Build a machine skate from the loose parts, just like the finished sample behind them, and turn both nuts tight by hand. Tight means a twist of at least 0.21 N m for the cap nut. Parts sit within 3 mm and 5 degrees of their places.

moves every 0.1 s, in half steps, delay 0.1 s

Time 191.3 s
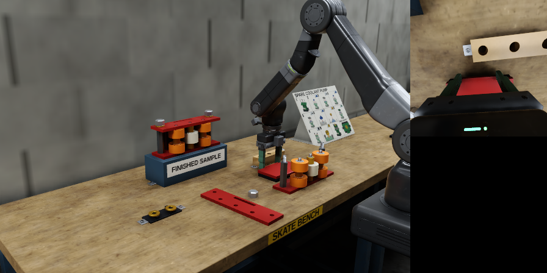C516 R561623586499600500575500566080e586489536

R517492486
R513492489
R509492491500498500500
R505486493
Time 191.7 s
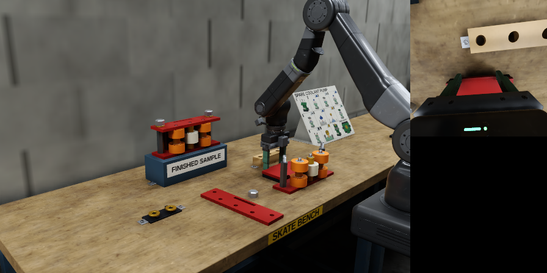C516 R564622583499600500575500566080e587488535

R505480493
R507476493
R509474491
R509472489
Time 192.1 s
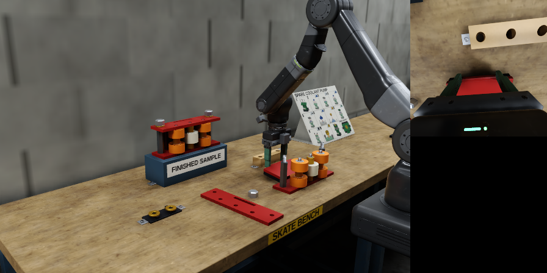C516 R565619582499600501574500567080e589485533

R511472487
R511474487
R513476487
R513478487
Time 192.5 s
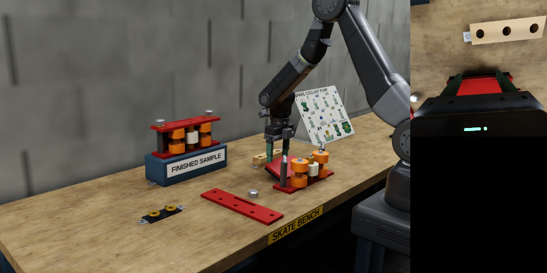C516 R566614581499600501574500567080e592481529

R515480485
R515480483
R517480482
R516482480
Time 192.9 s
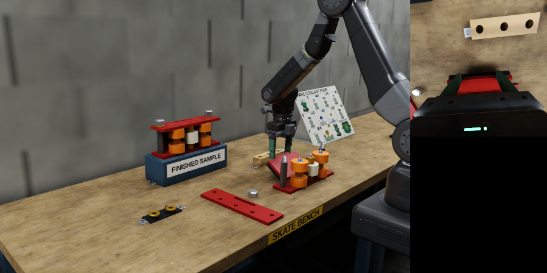C516 R568609578499600501574500567080e595478526

R518482480
R520484478
R522484476
R522488476
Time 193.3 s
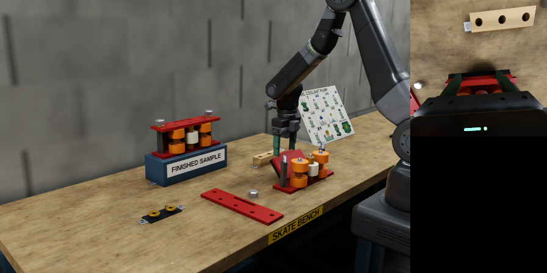C516 R571606575499600501574500567080e598475523

R518490478
R513496485
hold
hold
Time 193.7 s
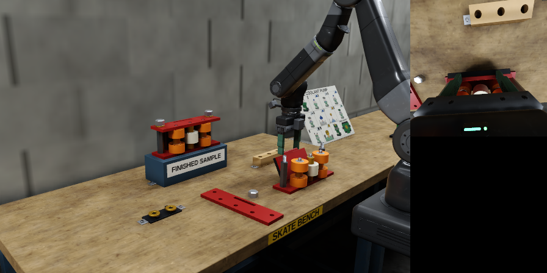C516 R574604572499600501574500567080e601473520

hold
R507498491
R513494485
R516492480
R518494480
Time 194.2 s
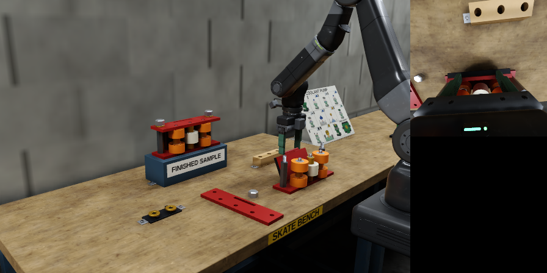C516 R575603571499600501574500567080e602472519

R516494480
R516496480
R517500482
R515502483
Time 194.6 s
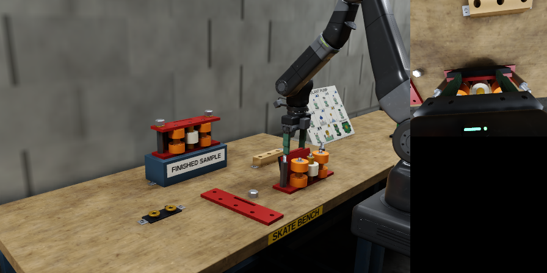C516 R578602567499600501574500567080e604470516

R513504485
R511504489
R507502491
R504502496
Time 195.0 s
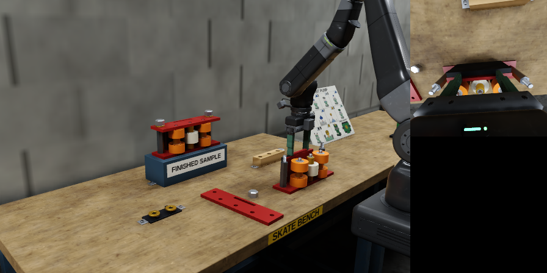C516 R581602565499600500574500567080e606469515

R502504498
R502506498
hold
hold
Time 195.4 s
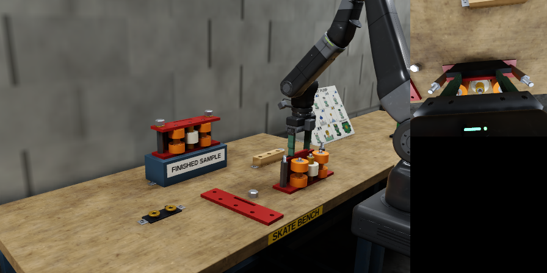C516 R581602564500600500574500567080e606469515

hold
R500506500500500500512
hold
hold
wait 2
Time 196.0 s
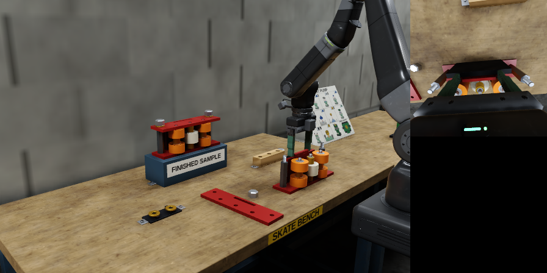C516 R581603564500600500574500567092e606469515

R500502500
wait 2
R500488500
R496474496
R486456483
R471446470
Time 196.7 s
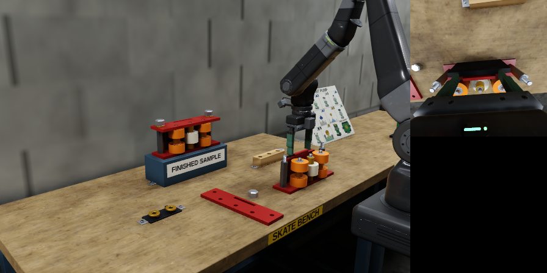C516 R581600564500600500574500567092e607468513

R451454450
R436472435
R427488426500498500500
R423496422
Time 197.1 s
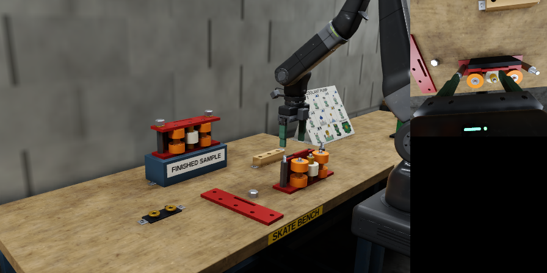C516 R573592556500600500574500567092e609465503

R423500422498498500500
R423504422
R425514424
R427526428498498502500
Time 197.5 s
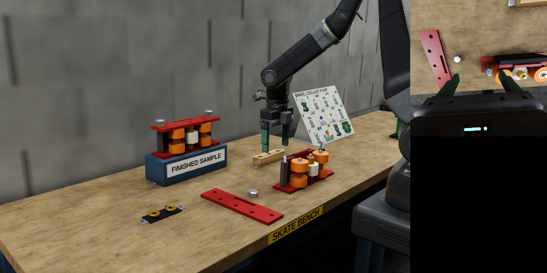C516 R554591537500600500574499568092e603465496

R432542432
R434552434
R434558434500498500500
R436560435
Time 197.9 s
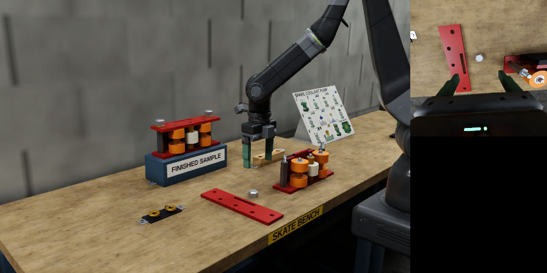C516 R538599522500600500573500568092e591470492

R447562446
R460562459
R478550478
R493534491
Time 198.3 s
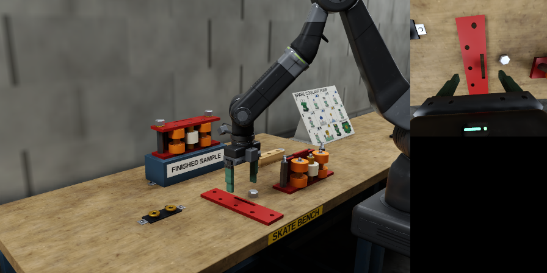C516 R526613510501600501572499569092e575479487

R500516498
hold
hold
hold
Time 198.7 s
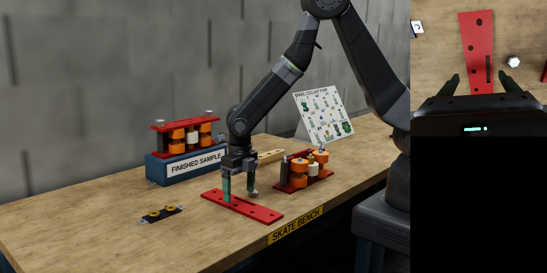C516 R525618508500600500572500569092e571481487

hold
R502498502
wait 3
R504506502
R506516503
R506526503
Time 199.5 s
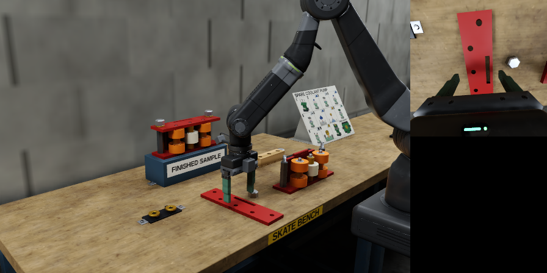C516 R525619509500600500572500569092e571482487

R506532503
R504528502
R504518500
R502508500
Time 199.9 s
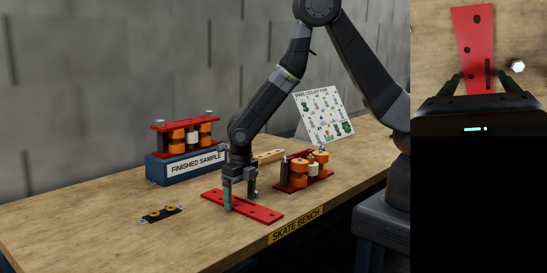C516 R525625509500600500572500569092e567485488

hold
hold
R504498500500500502460
R504498500500500502460
R502498500500500500460
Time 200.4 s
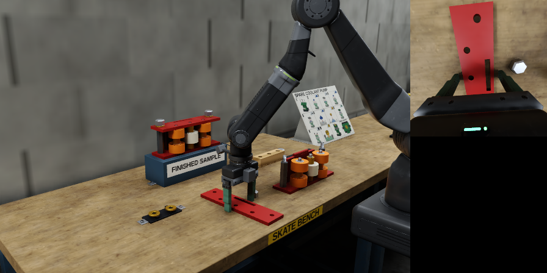C516 R526626509500600500572500569092e566486488

R500498500500500500460
R502498502500500500460
R502498502500500500490
R502498502500500500490
R502498500500500500490
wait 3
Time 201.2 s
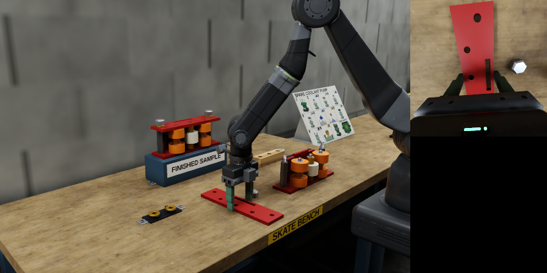C516 R526626509500600500572500569070e566486488

hold
R504492502
R506484501500498502500
R512470505500492500500
R519456510500488500500
R529440515500484502500
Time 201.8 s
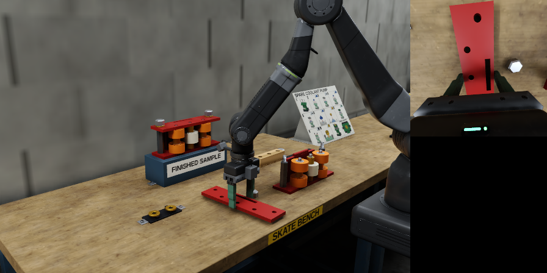C516 R527623510500600500569500572070e568484489

R540434521500478502500
R552436526500470500500
R559442529500466500500
R561444531500466500500
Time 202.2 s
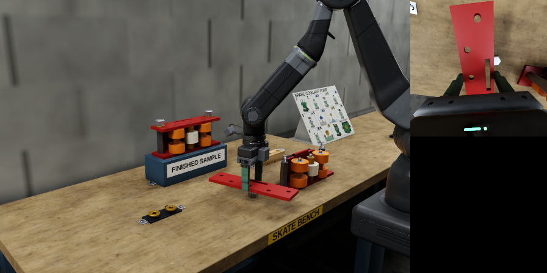C516 R536611515500600500553500585070e580476490

R563444531500464500500
R563444531500464500500
R563448533500464500500
R563454533502464500500
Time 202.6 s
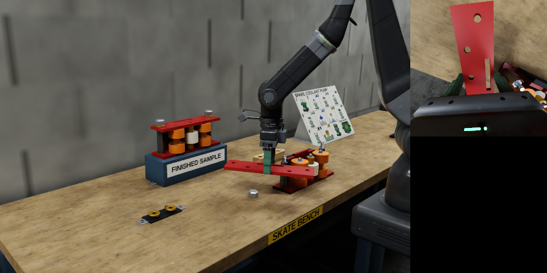C516 R550600522500600499527501596070e595468492

R563462533502464500500
R563470533500464500500
R563478533500464500500
R563484531500464500500
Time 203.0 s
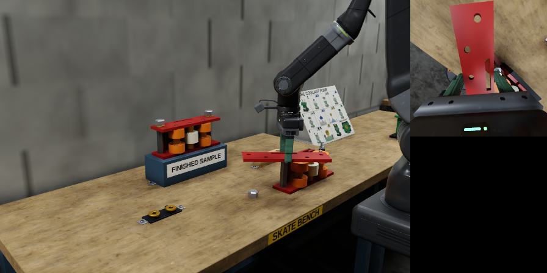C516 R564594529499600499498501600070e608463493

R563488531500464500500
R563490533502464498500
R563492533502464498500
R563492531500464500500
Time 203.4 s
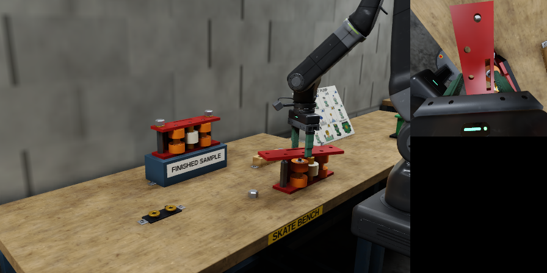C516 R577593536500600500469500595070e615461494

R563490531500466500500
R559490531502468500500
R553492528502470500500
R542492522500474500500
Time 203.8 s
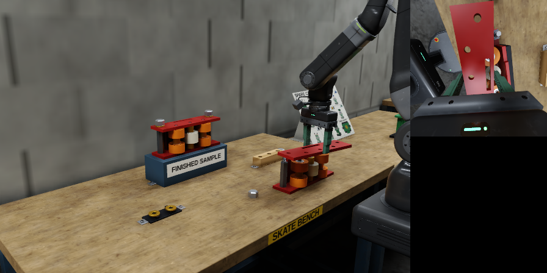C516 R591593543499600500445500583070e620461496

R534492517500480498500
R521492512502488498500
R513492507500494500500
R506492501
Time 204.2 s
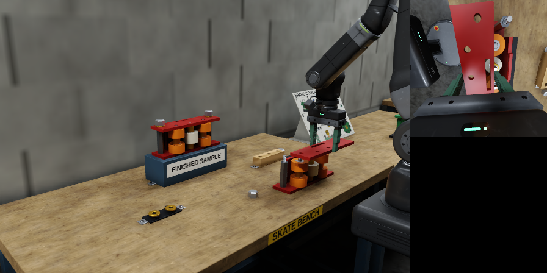C516 R597593546500600500434500575070e622460497

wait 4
R500492498
hold
R500492498
hold
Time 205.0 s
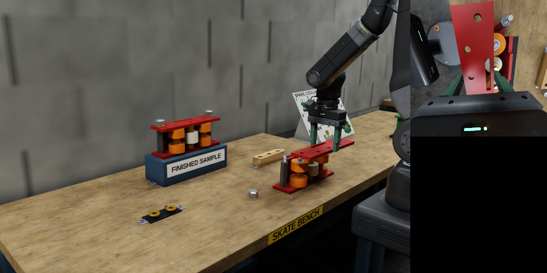C516 R597593547500600499434501575070e622460497

hold
R491492509
R480494522
R467494537502498500500
R460494546
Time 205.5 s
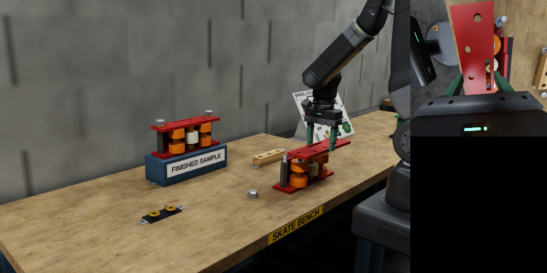C516 R594594550500600499433501575070e620461499

R461498542
R473504531
R487508515
R496508504
